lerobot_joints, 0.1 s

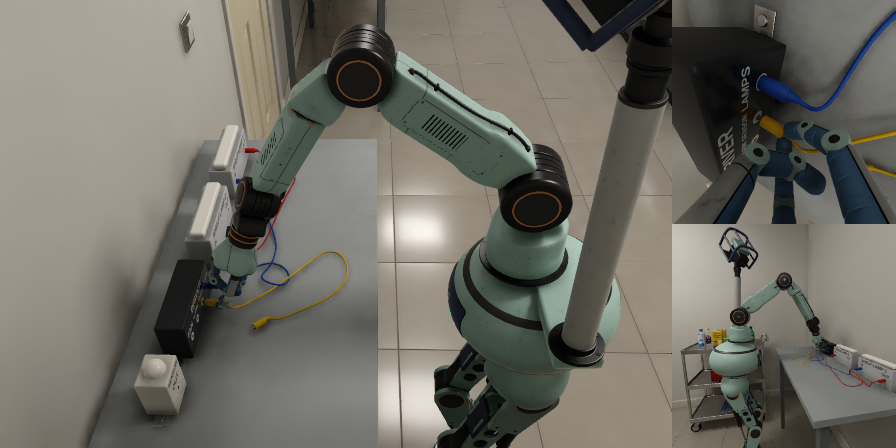R joints 4 43 103 71 20 122, 596 32 47, 40 28 -87, -91 27 -32, 16, tips 0 28 102, 9 3 145, -8 5 146. Torso joints 322. Base. Camera 272 828 982, 6 -74 -67, -100 -5 -4
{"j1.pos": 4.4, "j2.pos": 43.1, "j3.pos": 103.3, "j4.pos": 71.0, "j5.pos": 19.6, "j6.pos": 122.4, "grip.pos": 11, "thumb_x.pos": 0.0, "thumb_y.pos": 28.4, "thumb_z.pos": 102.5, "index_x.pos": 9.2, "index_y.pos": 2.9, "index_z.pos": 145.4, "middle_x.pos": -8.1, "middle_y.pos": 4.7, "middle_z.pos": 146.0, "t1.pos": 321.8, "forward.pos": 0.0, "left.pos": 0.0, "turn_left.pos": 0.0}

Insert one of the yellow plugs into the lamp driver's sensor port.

{"j1.pos": 4.2, "j2.pos": 43.2, "j3.pos": 105.3, "j4.pos": 90.4, "j5.pos": 17.9, "j6.pos": 103.7, "grip.pos": 1, "thumb_x.pos": 0.0, "thumb_y.pos": 28.4, "thumb_z.pos": 102.5, "index_x.pos": -3.2, "index_y.pos": 0.4, "index_z.pos": 139.3, "middle_x.pos": 3.0, "middle_y.pos": 0.0, "middle_z.pos": 139.9, "t1.pos": 321.9, "forward.pos": 0.1, "left.pos": 0.0, "turn_left.pos": 0.0}
